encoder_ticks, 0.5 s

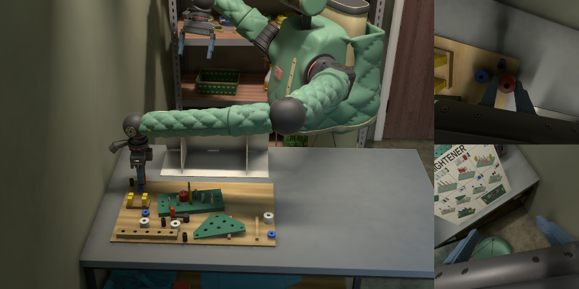R joints 139 41 -102 127 -67 67 -135, 549 -22 329, 33 27 -90, 64 -77 0, 110. L joints 107 39 -113 87 104 -79 17, 887 246 32, 0 0 -100, -45 -89 0, 30. Torso joints 445. Base. Camera 1322 1781 1140, -36 -77 -53, -90 44 -2
3627,2512,884,3499,1281,2808,517,110,3271,2494,760,3036,3228,1153,2240,30,445,0,0,2048

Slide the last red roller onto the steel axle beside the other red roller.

3628,2512,885,3498,1283,2809,517,110,3317,2552,749,3083,3238,1129,2246,26,444,0,0,2048
